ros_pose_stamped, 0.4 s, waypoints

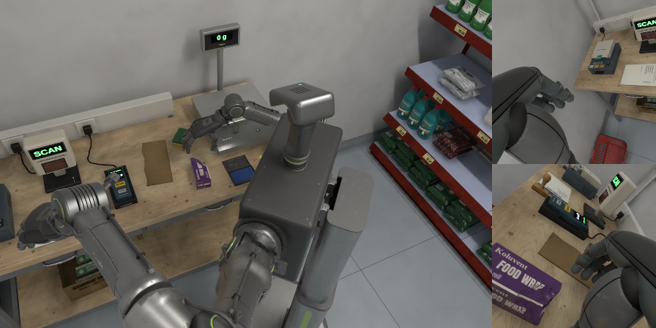R 488 -331 1001, 13 6 -99, 80 58 14, 86, tips 18 4 148, 25 108 149, 5 107 149, -15 109 145, -32 111 128. L 443 406 1455, 0 0 -100, -100 0 0, 114, tips 18 13 147, 25 -124 148, 5 -124 149, -15 -125 145, -33 -123 122. Camera -30 691 2230, 19 -63 -76, -94 -35 5
right_pose: {position: {x: 0.4884, y: -0.3314, z: 1.0010}, orientation: {x: 0.456, y: 0.887, z: 0.058, w: 0.046}}
right_gripper: {position: 0.0858}
right_thumb: {thumb_x: 0.0181, thumb_y: 0.0039, thumb_z: 0.1484}
right_index: {index_x: 0.0250, index_y: 0.1076, index_z: 0.1493}
right_middle: {middle_x: 0.0048, middle_y: 0.1075, middle_z: 0.1488}
right_ring: {ring_x: -0.0148, ring_y: 0.1087, ring_z: 0.1447}
right_little: {little_x: -0.0325, little_y: 0.1106, little_z: 0.1282}
left_pose: {position: {x: 0.4434, y: 0.4060, z: 1.4552}, orientation: {x: 0.707, y: -0.707, z: -0.001, w: 0.001}}
left_gripper: {position: 0.1142}
left_thumb: {thumb_x: 0.0179, thumb_y: 0.0126, thumb_z: 0.1470}
left_index: {index_x: 0.0251, index_y: -0.1241, index_z: 0.1484}
left_middle: {middle_x: 0.0048, middle_y: -0.1245, middle_z: 0.1491}
left_ring: {ring_x: -0.0149, ring_y: -0.1252, ring_z: 0.1447}
left_little: {little_x: -0.0334, little_y: -0.1229, little_z: 0.1224}

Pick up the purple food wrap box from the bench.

right_pose: {position: {x: 0.4609, y: -0.2585, z: 1.0008}, orientation: {x: 0.442, y: 0.892, z: 0.094, w: -0.028}}
right_thumb: {thumb_x: 0.0182, thumb_y: 0.0037, thumb_z: 0.1483}
right_index: {index_x: 0.0250, index_y: 0.1072, index_z: 0.1493}
right_middle: {middle_x: 0.0049, middle_y: 0.1076, middle_z: 0.1488}
right_ring: {ring_x: -0.0148, ring_y: 0.1085, ring_z: 0.1447}
right_little: {little_x: -0.0324, little_y: 0.1106, little_z: 0.1282}
left_pose: {position: {x: 0.4434, y: 0.4070, z: 1.4548}, orientation: {x: 0.707, y: -0.707, z: 0.000, w: 0.000}}
